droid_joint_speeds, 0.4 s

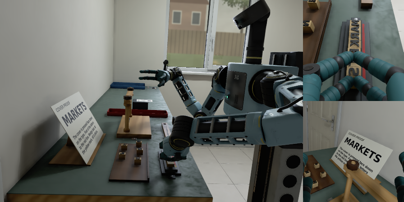R joints 10 18 38 126 -89 86 -135, 453 -279 283, 67 74 -7, 74 -65 19, 112, tips 19 -66 131, 19 66 131, -19 66 131, -19 -66 131. L joints 73 81 -93 120 -53 48 -164, 384 168 63, 3 -77 -64, -100 -4 0, 0, tips 19 6 131, 19 -7 130, -19 -6 130, -19 7 130. Torso joints 647. Base. Camera 496 932 403, -4 -98 -19, -100 3 5

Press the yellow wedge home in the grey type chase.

[0.00, 0.00, 0.00, 0.00, 0.00, 0.00, 0.00, 0.00, 0.000, 0.000, 0.000, 0.000, 0.000, 0.000, 0.000, 0.000, 0.000, 0.000, 0.000, 0.000, -0.04, -0.01, -0.02, -0.03, 0.01, -0.02, -0.06, 1.00, 0.000, 0.000, 0.000, 0.000, 0.000, 0.000, 0.000, 0.000, 0.000, 0.000, 0.000, 0.000, 0.000, 0.000, 0.000, 0.000]
